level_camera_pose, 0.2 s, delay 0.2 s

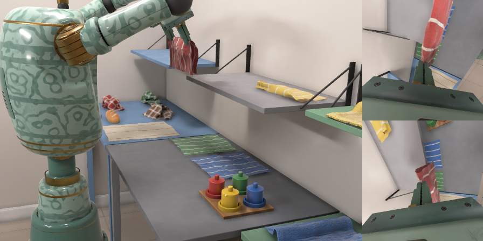R 25 114 1548, 42 89 17, -84 46 -30, 2. L -37 113 1714, 45 88 16, -82 48 -31, 2. Base. Camera 1408, 0 26 97, 100 -1 0
R506529637542589517416546470002 L491528679545588516418548469002 B500500500

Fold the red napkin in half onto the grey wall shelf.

R506528637543589517416546470000 L490528679545588516418548469000 B503432501
